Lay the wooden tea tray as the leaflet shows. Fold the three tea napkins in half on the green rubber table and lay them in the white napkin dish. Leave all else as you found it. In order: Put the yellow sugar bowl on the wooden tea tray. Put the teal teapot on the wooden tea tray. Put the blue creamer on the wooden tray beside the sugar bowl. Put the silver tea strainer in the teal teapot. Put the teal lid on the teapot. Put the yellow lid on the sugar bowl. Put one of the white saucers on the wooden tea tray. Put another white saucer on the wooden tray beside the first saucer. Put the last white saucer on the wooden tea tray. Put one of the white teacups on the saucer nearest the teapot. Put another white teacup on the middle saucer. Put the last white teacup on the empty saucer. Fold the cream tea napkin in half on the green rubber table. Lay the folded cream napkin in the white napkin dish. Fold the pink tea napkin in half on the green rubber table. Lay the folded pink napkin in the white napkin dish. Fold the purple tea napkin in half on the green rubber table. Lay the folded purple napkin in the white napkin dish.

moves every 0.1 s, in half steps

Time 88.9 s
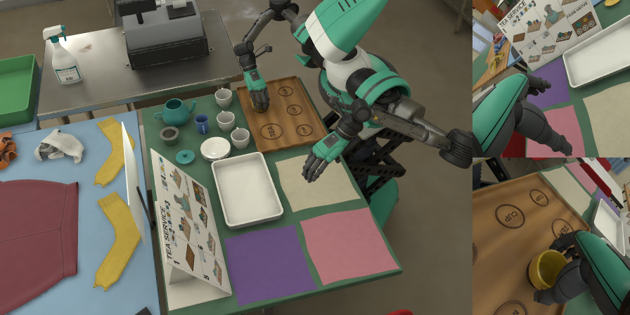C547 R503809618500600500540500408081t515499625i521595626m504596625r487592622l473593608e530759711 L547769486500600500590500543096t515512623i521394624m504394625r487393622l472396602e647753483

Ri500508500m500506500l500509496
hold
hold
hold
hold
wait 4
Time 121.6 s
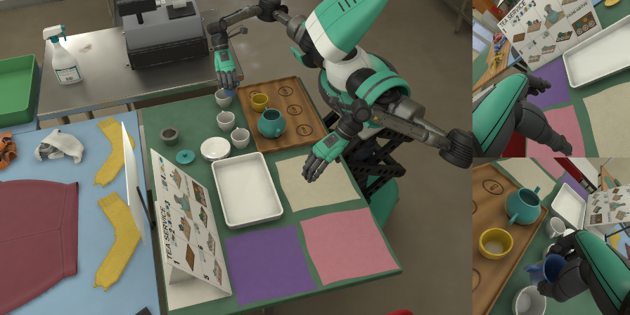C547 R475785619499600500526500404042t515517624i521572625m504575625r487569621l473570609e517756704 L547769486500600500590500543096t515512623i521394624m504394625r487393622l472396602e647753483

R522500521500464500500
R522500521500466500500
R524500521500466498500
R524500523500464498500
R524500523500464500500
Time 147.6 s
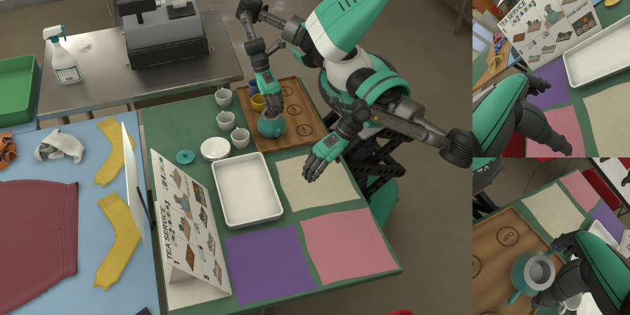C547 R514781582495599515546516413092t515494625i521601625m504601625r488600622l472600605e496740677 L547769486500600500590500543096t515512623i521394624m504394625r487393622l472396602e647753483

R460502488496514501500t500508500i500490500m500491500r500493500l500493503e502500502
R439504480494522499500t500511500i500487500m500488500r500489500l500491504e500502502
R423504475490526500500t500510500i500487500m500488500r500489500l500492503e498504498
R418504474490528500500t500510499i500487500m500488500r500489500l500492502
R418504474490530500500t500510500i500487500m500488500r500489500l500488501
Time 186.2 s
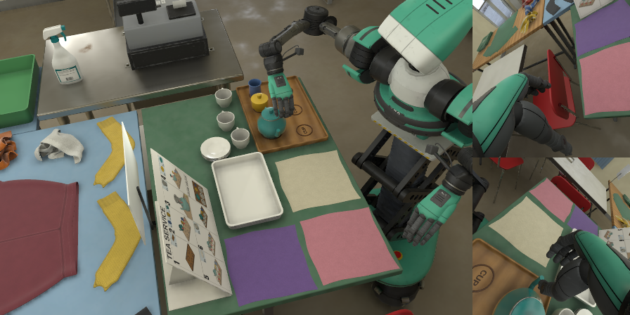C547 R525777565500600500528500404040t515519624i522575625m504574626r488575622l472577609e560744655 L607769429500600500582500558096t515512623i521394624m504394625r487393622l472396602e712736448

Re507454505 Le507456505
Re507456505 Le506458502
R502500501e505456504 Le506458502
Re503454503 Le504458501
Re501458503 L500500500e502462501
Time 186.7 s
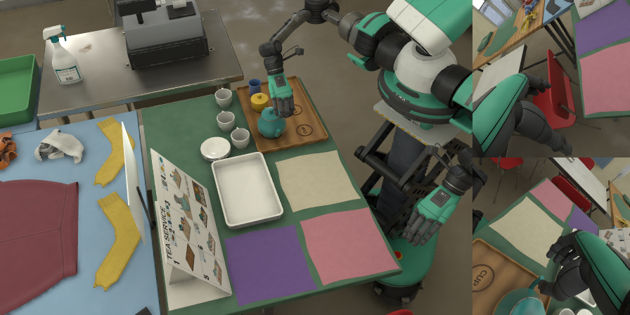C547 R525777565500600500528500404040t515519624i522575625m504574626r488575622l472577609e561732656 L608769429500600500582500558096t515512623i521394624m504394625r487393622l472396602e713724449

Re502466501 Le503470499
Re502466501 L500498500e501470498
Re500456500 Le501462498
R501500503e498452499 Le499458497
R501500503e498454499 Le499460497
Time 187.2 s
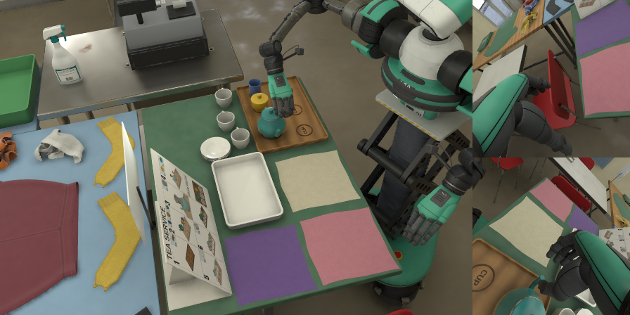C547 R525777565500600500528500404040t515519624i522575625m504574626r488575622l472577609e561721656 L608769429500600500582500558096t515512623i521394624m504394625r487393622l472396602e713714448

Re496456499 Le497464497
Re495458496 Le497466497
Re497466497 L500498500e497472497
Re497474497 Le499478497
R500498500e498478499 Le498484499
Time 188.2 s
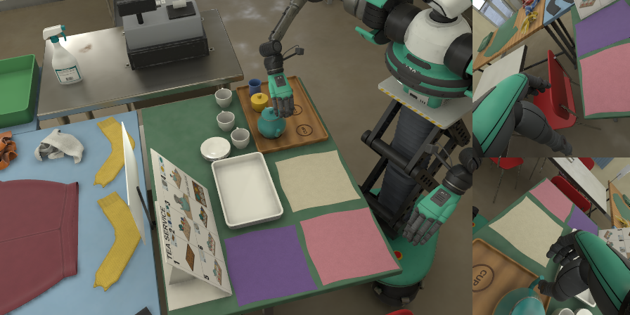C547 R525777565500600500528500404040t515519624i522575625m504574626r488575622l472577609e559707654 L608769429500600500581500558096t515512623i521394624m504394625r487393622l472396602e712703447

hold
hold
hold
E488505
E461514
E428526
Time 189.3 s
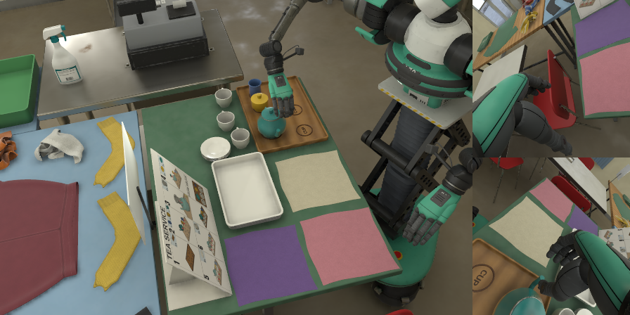C547 R525777565500600500528500404040t515519624i522575625m504574626r488575622l472577609e559707654 L608769429500600500581500558096t515512623i521394624m504394625r487393622l472396602e712703447

R500498502
hold
hold
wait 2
R487500499500506500500t500498500i499502500m500503500r500503500l500502500
R472504496500512500500t500492500i499507500m500508500r500508500l501504500
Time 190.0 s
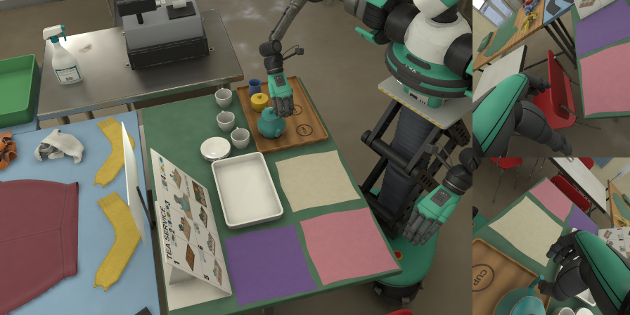C547 R524777565500600500526500403041t515519624i521575625m504574626r488575622l472577609e559707654 L608769429500600500581500558096t515512623i521394624m504394625r487393622l472396602e712703447

R456506495500518500500t500487500i500513500m500513500r500513500l500513500
R443508494500524500500t500483500i500517500m500517500r500517500l500514499
R437508493500526502500t500482500i500516500m500518500r500518500l500514497
R437508493500524502500t500482499i500514500m500518499r500518500l500512495
R439508493500524502500t500482496i500517496m500518497r500515498l500512494
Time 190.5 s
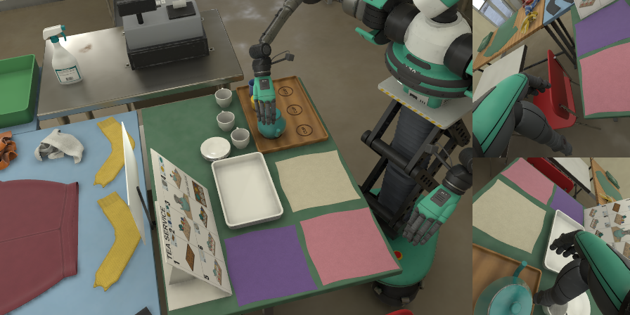C547 R509779563500600500506500400087t515496624i521597625m504598626r487599622l472596606e554706650 L608769429500600500581500558096t515512623i521394624m504394625r487393622l472396602e712703447

R439508493500526502500t500483494i500518493m500517494r500515495l500514491
R439508493500526502500t501484492i500518491m501516492r500516492l500515489
R439510493500526500500t500489494
R439510495500526500500
R439510495500524502500t500498498m500502499l499506495
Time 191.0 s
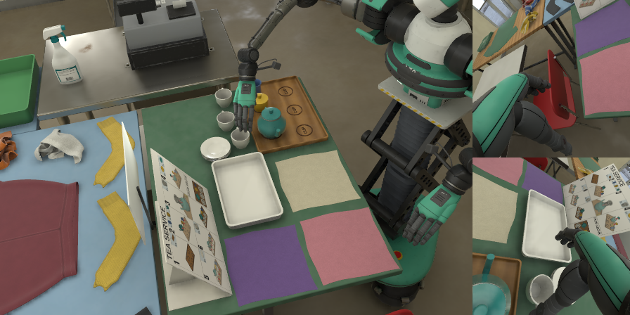C547 R494781562501600500483500401096t515475616i521618616m504619617r487619614l473611597e548706643 L608769429500600500581500558096t515512623i521394624m504394625r487393622l472396602e712703447

R439510493500524502500t500499499r500501499l499503497e477492470
R441514493500524502500l499504497
R443520492500522502500
R447530493500518502500
R447532493500518502500
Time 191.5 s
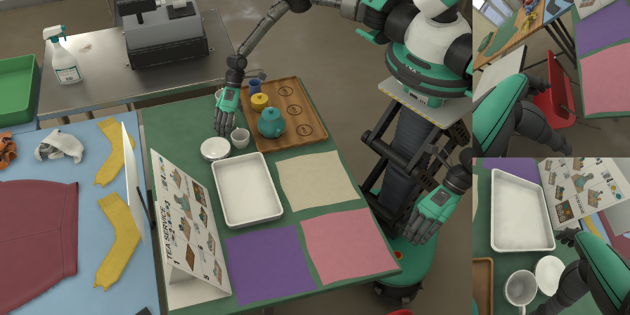C547 R476787560500600500461500408096t515474615i521619616m504620617r487620613l472616594e541706633 L608769429500600500581500558096t515512623i521394624m504394625r487393622l472396602e712703447

R447532493500518500500
R449532493500518502500
R452534494500516502500
R459536493500514502500
R468538495500510502500
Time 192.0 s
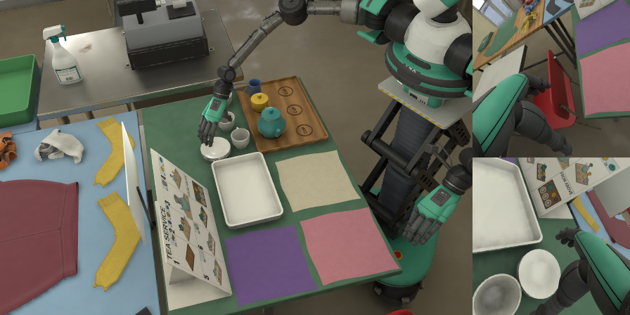C547 R463796558500600500447500415096t515474615i521619616m504620617r487620613l472616593e536712621 L608769429500600500581500558096t515512623i521394624m504394625r487393622l472396602e712703447

R476538495500506502500
R485538495
R491530496
R494522499
R498512498
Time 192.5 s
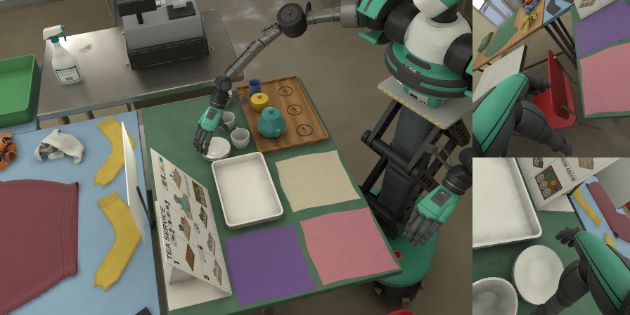C547 R458805557500600501445500417096t515474615i521619616m504620617r487620613l472616593e535719614 L608769429500600500581500558096t515512623i521394624m504394625r487393622l472396602e712703447

R500502498e499498494
Re497494497
L500500500
hold
hold
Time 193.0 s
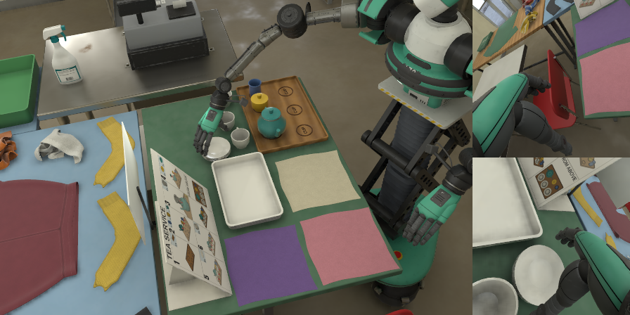C547 R458805556500600500445500417096t515474615i521619616m504620617r487620613l472616593e534718613 L608769429500600500581500558096t515512623i521394624m504394625r487393622l472396602e712703447

hold
R500502500
R500506500
R500510498
R498510498
R500512498500498498500
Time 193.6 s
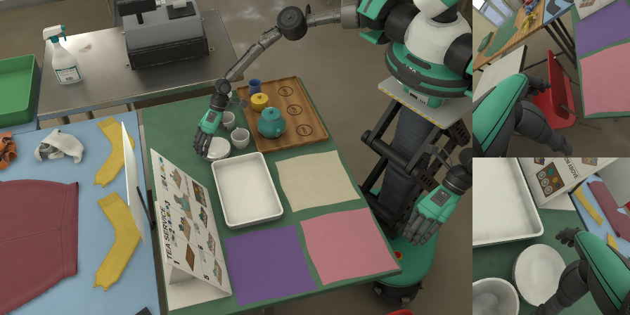C547 R458808556500600500445500417096t515474615i521619616m504620617r487620613l472616593e535720612 L608769429500600500581500558096t515512623i521394624m504394625r487393622l472396602e712703447

R500512498
R500510500
R500510500
R500510500
R500512500
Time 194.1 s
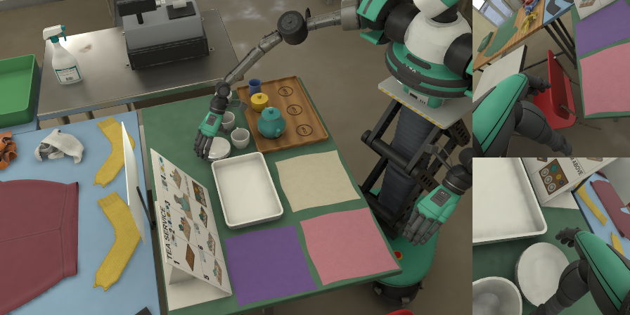C547 R458811556501600500445501416096t515474615i521619616m504620617r487620613l472616593e535723609 L608769429500600500581500558096t515512623i521394624m504394625r487393622l472396602e712703447

R500512500
R500510500
R500506500
hold
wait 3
Rt500503502i500495503m500496503r500496503l500496504
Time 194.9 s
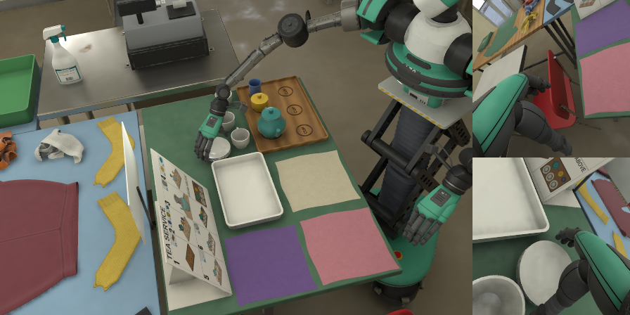C547 R458813556501600500445501416096t515474615i521619616m504620617r487620613l472616594e535725608 L608769429500600500581500558096t515512623i521394624m504394625r487393622l472396602e712703447

Rt500505503i500494504l500495504
Rm500495504r500495503
Ri500495503m500495503r500495503l500496503
Rt500502501i500495503m500495503r500495503l500495504
Rt500502501i500495503m500494503r500496503
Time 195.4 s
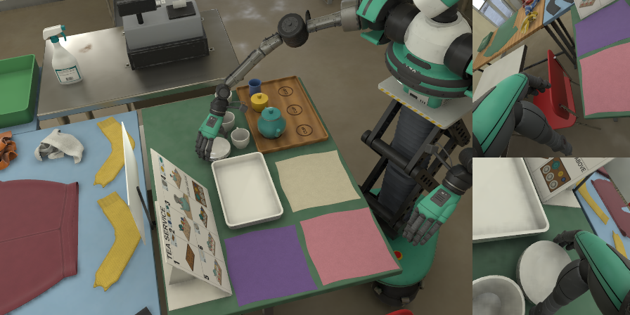C547 R458813556501600500445500416096t515480618i521611621m504612622r487613618l472608600e535725608 L608769429500600500581500558096t515512623i521394624m504394625r487393622l472396602e712703447

Rt500502502i500495503m500495503r500496503l500496503
Rt500503502i500494503m500495503r500496503l500495503
Rt500505503i500496502m500495502r500495502l500495503
Rt500506503i500499500m499500500r500494501
Rt500505501i500497501m500499500r500493500
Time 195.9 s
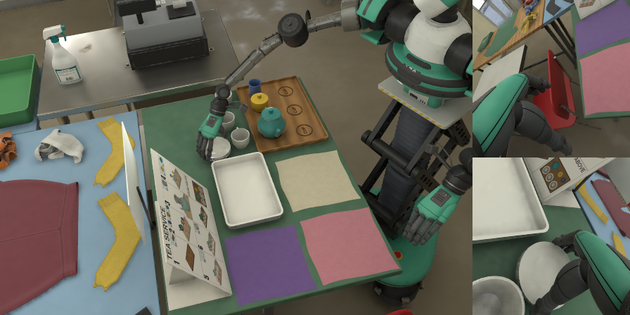C547 R458813556500600500445500416096t515482621i521607624m504608625r488605621l472602604e535725608 L608769429500600500581500558096t515512623i521394624m504394625r487393622l472396602e712703447

Rt500509502i500495502m500497500r500495500
Rt500513503i500493503m500495501r500498501
Rr500497501
Rt499511503
Ri499492503r500497501
Rr501497501
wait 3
R500500500
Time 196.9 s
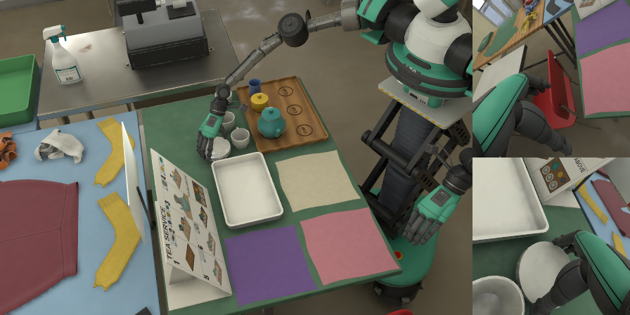C547 R458812556500600500445500416096t515484621i521607624m504607625r487604622l472601604e535725608 L608769429500600500581500558096t515512623i521394624m504394625r487393622l472396602e712703447

R500496500
R500490500
R500486500
R500486502t500509502m500497500r500499500l500498501
R498484502t500510503i500493501m500492500l500496502
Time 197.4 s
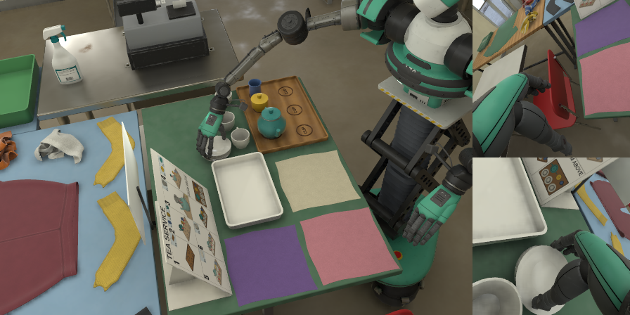C547 R458810556501600500445501416092t515494624i521599626m504603626r488601622l472601604e535723610 L608769429500600500581500558096t515512623i521394624m504394625r487393622l472396602e712703447

R500484500t500510503i500493500m500492500l500493503
R500486498t500497500i501502499m500500499r500501499l500497501
R500492500t500499499i501506498m500499500r500496500
Rt500497498i500503498m500496499r500496500l500497501
Rt500501499i500499499m500495500r500495500l500491503
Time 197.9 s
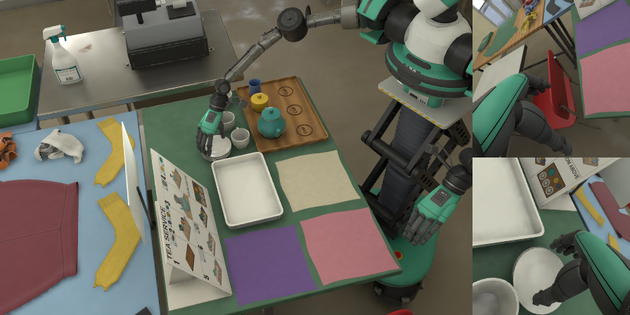C547 R458807556500600500445501416084t515498625i521597626m504597625r488599622l472596606e535721611 L608769429500600500581500558096t515512623i521394624m504394625r487393622l472396602e712703447

Rt500503500i500497500m500495500r500496500l500487503
Rt500505500i500496500m500495500r500496500
Rt500505500i500495500m500495500r500495500l500494500
Rt500504500m500495500r500495500l500495500
Rt500504500i500496500m500495500r500495500l500495500
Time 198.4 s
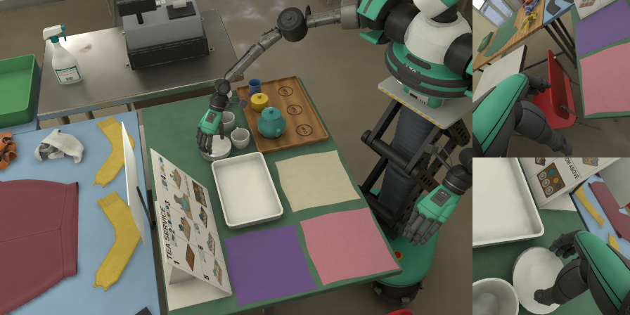C547 R458807556501600500445501416071t515503624i521591626m504589625r488592622l472581609e535721611 L608769429500600500581500558096t515512623i521394624m504394625r487393622l472396602e712703447

Rt500504500i500496500m500495500r500495500l500494500
Rt500504500i500496500m500495500r500495500l500495500
Rt500504500i500496500m500495500r500495500l500495500
Rt500504500i500496500m500495500r500495500l500495500
Rt500504500i500496500m500495500r500495500l501495500
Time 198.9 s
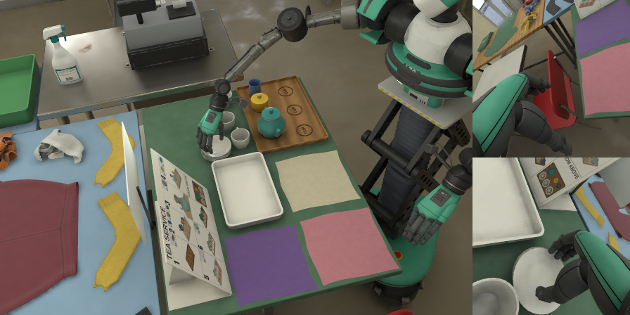C547 R458807556501600500445501416059t515509625i521585626m504581625r488585622l472573609e535721611 L608769429500600500581500558096t515512623i521394624m504394625r487393622l472396602e712703447

Rt500504500i500495500m500495500r500495500l501495500
Rt500505500i500495500m500495500r500495500l500495500
Rt500505500i500495500m500495500r500495500l500495500
Rt500505500i500495500m500495500r500495500l500495500
Rt500505500i500495500m500495500r500495500l500495500
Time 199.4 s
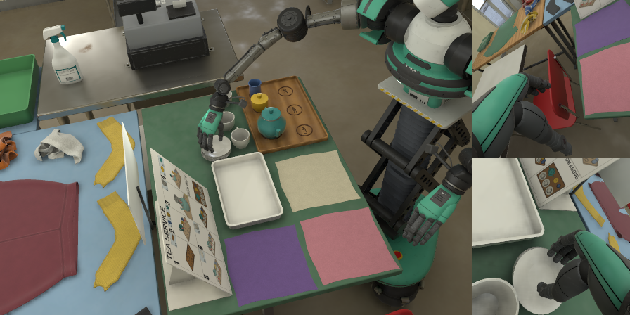C547 R458807556501600500445501416047t515515625i521579626m504574625r488578622l472566609e535721611 L608769429500600500581500558096t515512623i521394624m504394625r487393622l472396602e712703447

Rt500505500i500495500m500495500r500495500l500495500
Rt500505500i500494500m500495500r500495500l500495500
Rt500505500i500494500m500495500r500495500l500495500
Rt500505500i500494500m500495500r500495500l500495500
Rt500505500i500494500m500495500r499495500l500495500
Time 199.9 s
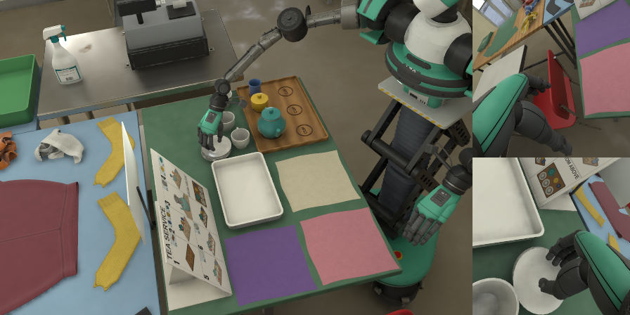C547 R458807556501600500445501416030t515523625i521569626m504566625r488569622l472558609e535721611 L608769429500600500581500558096t515512623i521394624m504394625r487393622l472396602e712703447

Rt500505500i500494500m500495500r499495500l500495500
Rt500506500i500494500m500495500r500495500
Rt500506500i500494500m500495500r500495500
Rt500506500i500494500m500495500r500494500
Rt500506500i500494500m500495500r500495500
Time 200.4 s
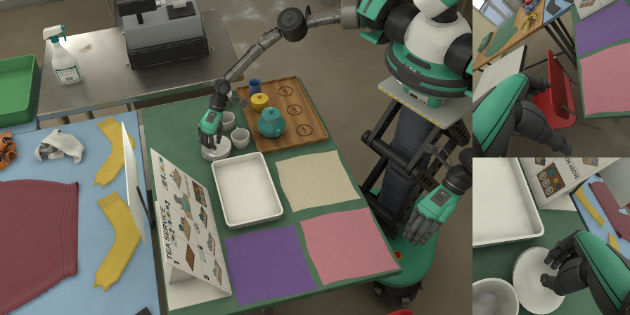C547 R458807556501600500445501416014t515531625i521560626m504559625r487562622l472553609e535721611 L608769429500600500581500558096t515512623i521394624m504394625r487393622l472396602e712703447

Rt500506500i500494500m500495500r500494500
Rt500506500i500494500m500495500r500494500
Rt500504500i500495500m500497500r500497500l500501500
Rt500495500i500508500m500509500r500507500l500512500
Rt500488500i500515500m500512500r500514500l500518500
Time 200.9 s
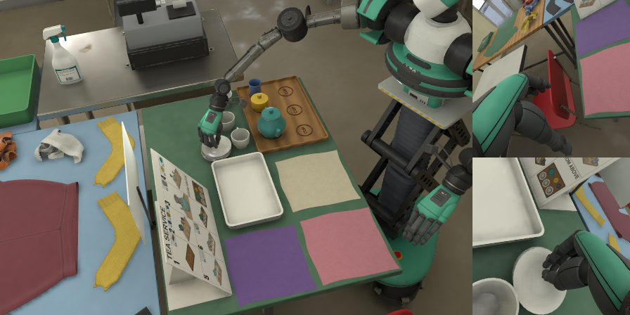C547 R458807556501600500445501416002t515537625i521554626m504554625r487556622l472555609e535721611 L608769429500600500581500558096t515512623i521394624m504394625r487393622l472396602e712703447

Rt500482500i500520500m500516500r500519500l501517500
Rt500481500i500519500m500516500r500519500l500515501
Rt500481499i500519499m500517500r501514500l499518500
Rt500481499i500519499m500520500r500517500l500518499
Rt500481500i500519500m500522500r500518500l501517497
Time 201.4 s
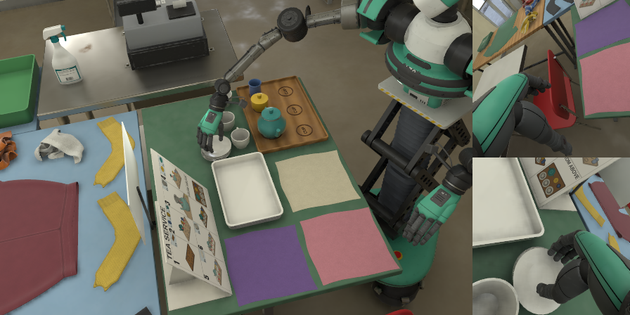C547 R458807556501600500445501416057t515510624i521584626m504580625r488582622l471585610e535721611 L608769429500600500581500558096t515512623i521394624m504394625r487393622l472396602e712703447

Rt500484501i500518500m500522500r500520499l501515495
Rt500482498i500516498m500520499r500517499l500514494
Rt500482494i500516494m500519496r500518496l500513493
Rt500482492i500517491m500515494r500516493l500514491
Rt499485491i500516490m500512492r500511494l500515489
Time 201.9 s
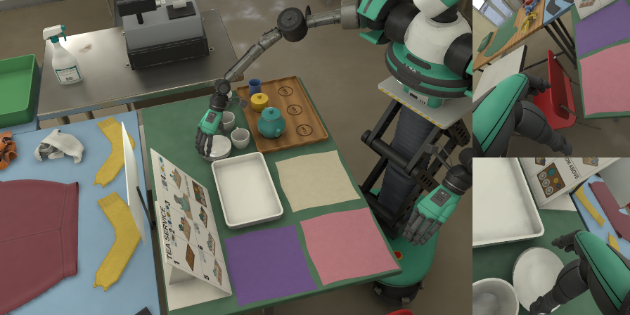C547 R458807556501600500445501416096t515482620i521608623m504612622r487612619l472607601e535721611 L608769429500600500581500558096t515512623i521394624m504394625r487393622l472396602e712703447

Rt497491495i500508495m500509494r500509494
Rt500496497i500506495r500506496
Ri500503497
Rr500502499
hold
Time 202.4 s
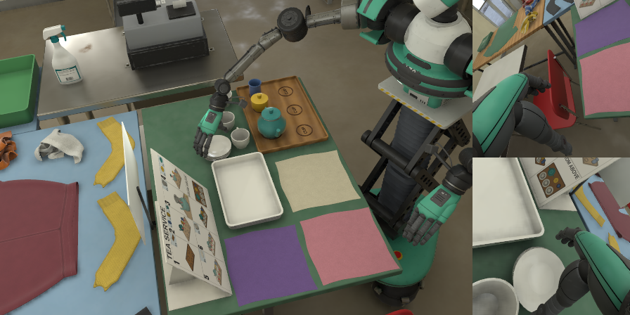C547 R458807556501600500445501416096t515474615i521620615m504621617r487621612l472616593e535721611 L608769429500600500581500558096t515512623i521394624m504394625r487393622l472396602e712703447

hold
hold
R502504502498500502500
R503508503497500503500
R503510505
R501510504497500503500
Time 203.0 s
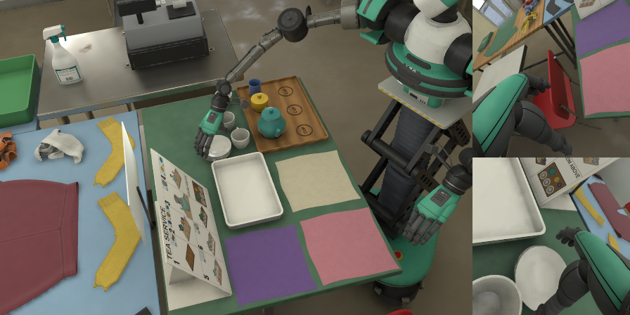C547 R458809556499600498445498416096t515474615i521620615m504621616r487622612l472616593e535722612 L608769429500600500581500558096t515512623i521394624m504394625r487393622l472396602e712703447

R501512504
R502512502
R502510500
R502512500
R500512500
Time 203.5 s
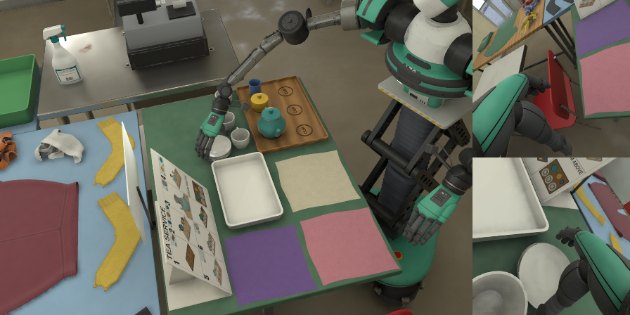C547 R459813557498600497445497416096t515474615i521620615m504621616r487622612l472616593e536724612 L608769429500600500581500558096t515512623i521394624m504394625r487393622l472396602e712703447

R500508500
hold
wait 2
Rt500504503i500496504m500495504r500495504l500495504
Rt500505503i500496503
Ri500494504m500494504r500495504l500495504
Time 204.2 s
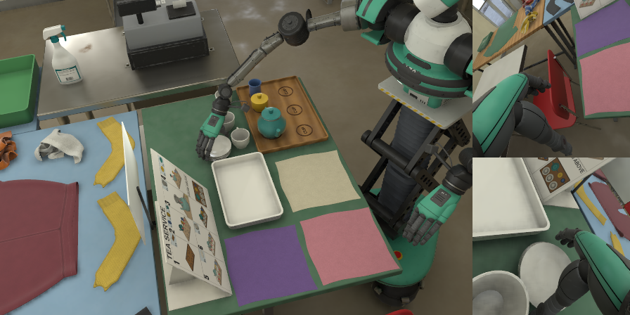C547 R459813557498600497445497416096t515475616i521619617m504619618r487619614l472613596e536725611 L608769429500600500581500558096t515512623i521394624m504394625r487393622l472396602e712703447

Ri500492504m500494503r500494504l499495504
Rm500494503r500494503l499493505
Rt500502501i500495503m500495503r500493503l499493504
Rt500503502i500496503m500495503r500494503
Rt500504502m500495502l500499501
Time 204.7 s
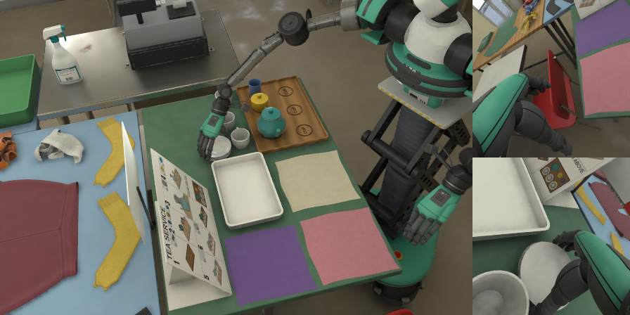C547 R459813557498600497445497416096t515480619i521610622m504609624r488609620l472601604e536725611 L608769429500600500581500558096t515512623i521394624m504394625r487393622l472396602e712703447

Rt500505503i500494503m500495502r500496502l500502499
Ri500493503m500499500r500495501
Rt500504501i500496501m500499500r500495500l500499500
Rt500509502i500496501m500498500
Rr500499500
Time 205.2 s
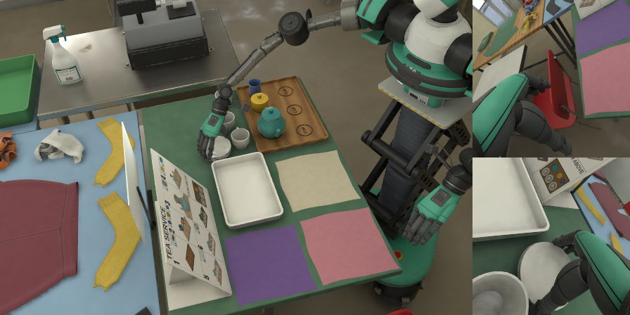C547 R459813556498600497445497416096t516482620i521607624m504608625r487604621l472602603e536725611 L608769429500600500581500558096t515512623i521394624m504394625r487393622l472396602e712703447

Rt499507502r500498501
Rm500497501r500497501
hold
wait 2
R500500500
R500498500t498506501m501497500r501498501
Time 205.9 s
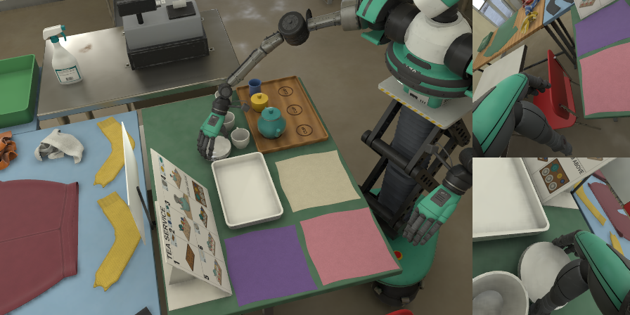C547 R459813557498600497445497416096t516484621i521607624m504608625r487604621l472601604e536725612 L608769429500600500581500558096t515512623i521394624m504394625r487393622l472396602e712703447

R498496500
R498494500
R500492500
R500492500
R500492500
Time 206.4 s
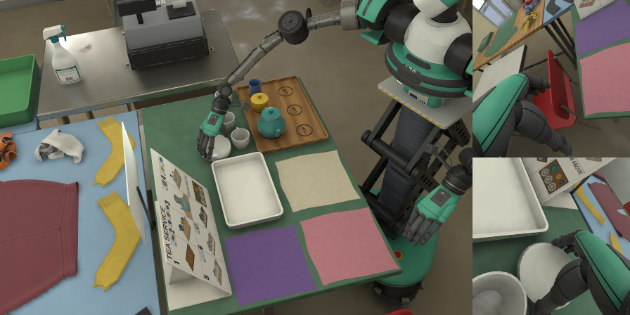C547 R459812557498600498445497416096t516484621i521606624m504608625r488605622l472601604e536724612 L607769429500600500581500558096t515512623i521394624m504394625r487393622l472396602e712703447

R500492498
hold
hold
R502498500
Rt498504501i499498501
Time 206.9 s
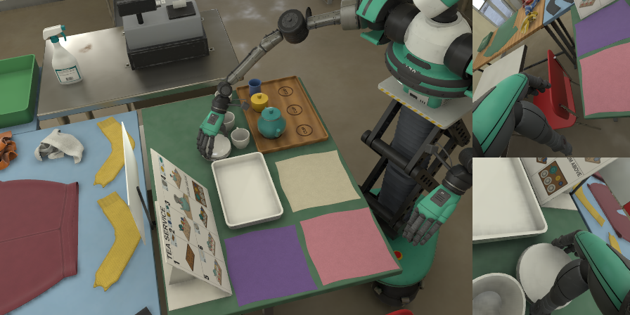C547 R459811557498600498445497416096t516484621i521606624m504608625r488605622l472601604e536724613 L607769429500600500581500558096t515512623i521394624m504394625r487393622l472396602e712703447

hold
hold
hold
hold
hold
hold
hold
R500498500
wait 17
Rt499504501i499498501m500496501
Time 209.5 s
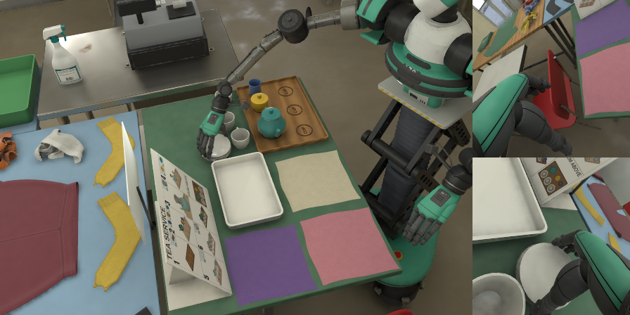C547 R459811557498600497445497416096t515484621i521606624m504608625r488605622l472601604e536724613 L608769429500600500581500558096t515512623i521394624m504394625r487393622l472396602e712703447

hold
hold
hold
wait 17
R500492500
R498486500
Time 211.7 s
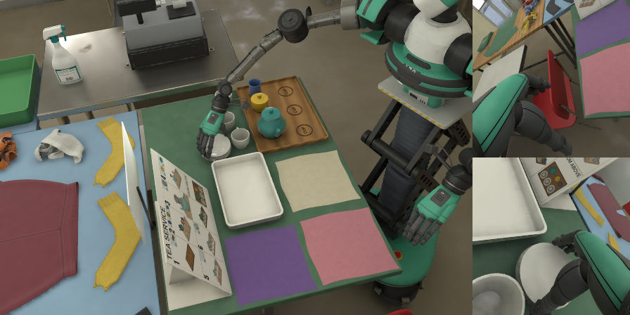C547 R458810556498600497445497416096t515484621i521607624m504608625r488605622l472601604e536723613 L607769429500600500581500558096t515512623i521394624m504394625r487393622l472396602e712703447

R498476500
R498468500
R499458504
R503456512
R506458525495498497500
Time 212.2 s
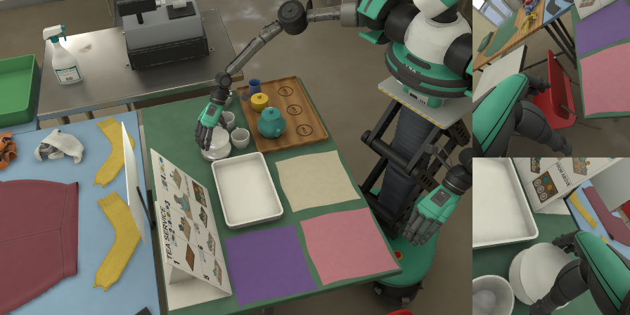C547 R459800558498600497446497416096t515484621i521607624m504608625r488605622l472601604e536718618 L608769429500600500581500558096t515512623i521394624m504394625r487393622l472396602e712703447

R513464538492496493500e511482541
R519468551490494494500e517486551
R523474558490494494500e522490554
R524482564493496495500e524490552
R524486564495498497500
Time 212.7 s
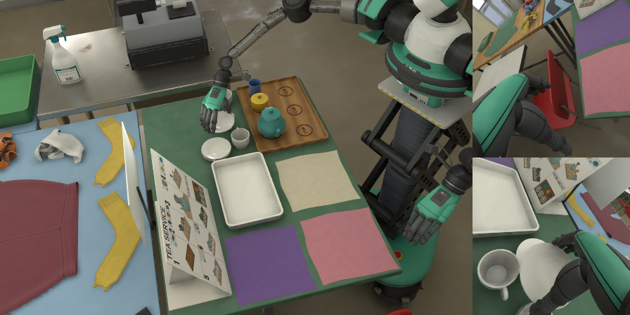C547 R464794573503599490449493414096t515484621i521607624m504608625r488605622l472601604e541714631 L607769429500600500581500558096t515512623i521394624m504394625r487393622l472396602e712703447

R526490564
R526494564
R526496562
R526496560
R526496562
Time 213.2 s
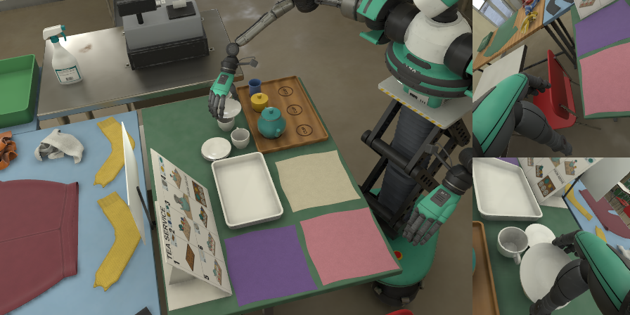C547 R471792590503599489449492414096t515484621i521607624m504608625r488605622l472601604e549711644 L608769429500600500581500558096t515512623i521394624m504394625r487393622l472396602e712703447

R526496564
R526496564
R530496561
R535498556
R541498548
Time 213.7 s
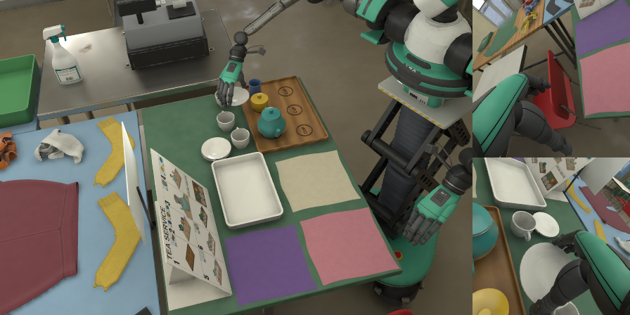C547 R479792605503599489449492414096t515484621i521607624m504608625r488605622l472601604e558708653 L607769429500600500581500558096t515512623i521394624m504394625r487393622l472396602e712703447

R547498545
R551498546
R553500546e548488532
R555500545e550494530
R555498543e546488525
